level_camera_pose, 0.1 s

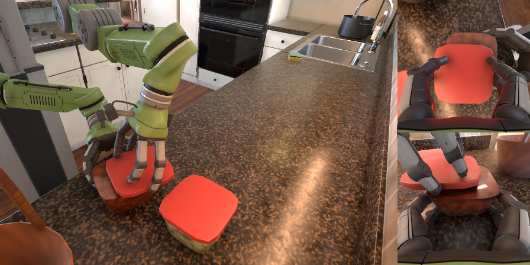R -170 416 404, 50 31 -81, -85 0 -53, 108, tips 18 -63 148, 18 61 147, -18 53 147, -18 -55 147. L -122 356 367, -32 93 -20, -54 0 84, 69, tips 18 50 147, 18 -35 147, -18 -69 146, -18 70 146. Camera 1354, 3 58 82, 100 -5 0
R458604351550531419415500447108t500500500i500500500m500500500r500500500 L470589342468593480446500584069t500500500i500500500m500500500r500500500

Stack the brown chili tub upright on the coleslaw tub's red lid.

R457604351550531419415500447094t500529502i500450495m500459496r500543496 L470589342468593480446500584070m500512503r500488503
